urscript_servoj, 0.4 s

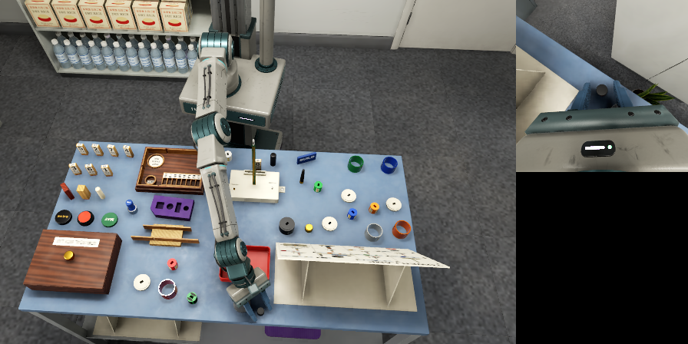R joints -12 81 27 32 -6 36 -36, 829 340 18, 40 47 -79, 76 -65 0, 42. Torso joints 469. Base. Camera 1119 402 1234, -52 -12 -84, -23 97 0
servoj([-0.2118, 1.4176, 0.4721, 0.5670, -0.0982, 0.6316, -0.6367])
rq_move(157)
set_torso([0.469])
set_base([0.000, 0.000, 0.0000])

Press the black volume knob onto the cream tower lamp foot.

servoj([-0.2127, 1.4196, 0.4720, 0.5648, -0.0982, 0.6318, -0.6369])
rq_move(250)
set_base([0.000, 0.000, 0.0003])
